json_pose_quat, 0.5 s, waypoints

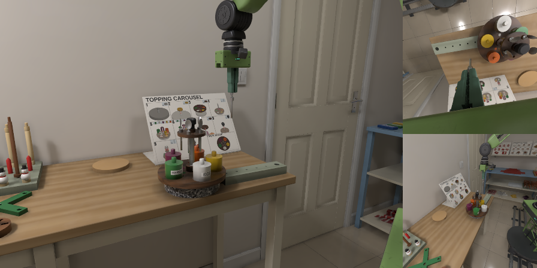R 666 -84 297, -1 0 -100, 34 94 -1, 3. Base. Camera 154 669 376, 64 -74 -23, -76 -65 0
{"arm": {"position": [0.666, -0.084, 0.297], "rotation": [0.003, -0.172, -0.985, 0.002], "gripper": 0.003}, "base": [0.000, 0.000, 0.000]}

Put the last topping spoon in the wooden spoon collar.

{"arm": {"position": [0.701, -0.034, 0.317], "rotation": [0.001, -0.481, -0.877, 0.000], "gripper": 0.000}}
